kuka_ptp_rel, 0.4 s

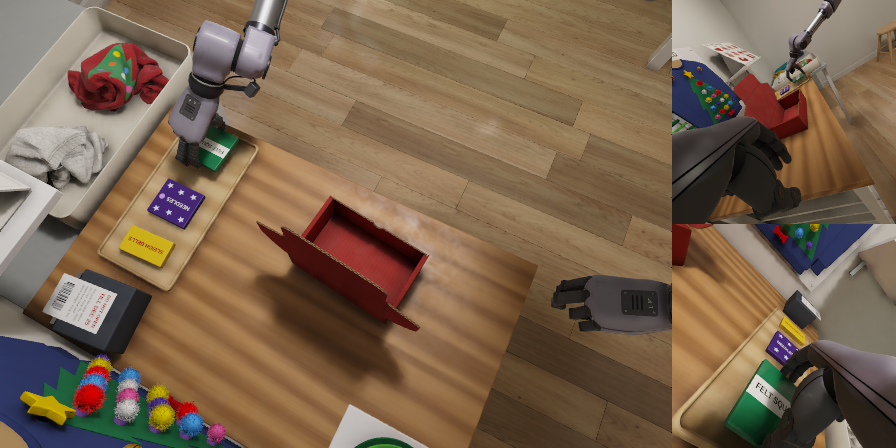R joints -25 44 103 18 -40 24, 383 -510 48, 2 -14 -99, 100 -7 3, 84, tips 14 -9 124, 24 89 125, 5 90 126, -11 40 59, -27 38 54. L joints -3 29 123 69 -87 -48, 392 235 153, 4 -13 -99, -29 95 -14, 31, tips 15 -23 125, 23 -70 125, 5 -70 125, -11 -40 66, -27 -38 59. Torso joints 630. Base. Camera 670 -22 890, -29 -18 -94, -46 89 -3

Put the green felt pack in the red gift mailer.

R: PTP_REL {A1 -4.36, A2 7.85, A3 5.07, A4 -0.22, A5 -0.41, A6 8.99}
R: GRIP(69.5)
R: SET_index({index_x 0.0, index_y -1.1, index_z 0.0})
R: SET_ring({ring_x -0.1, ring_y 1.4, ring_z -2.6})
R: SET_little({little_x -0.1, little_y 1.4, little_z -3.0})
L: PTP_REL {A1 -0.02, A2 0.22, A3 0.00, A4 0.14, A5 0.11, A6 0.02}
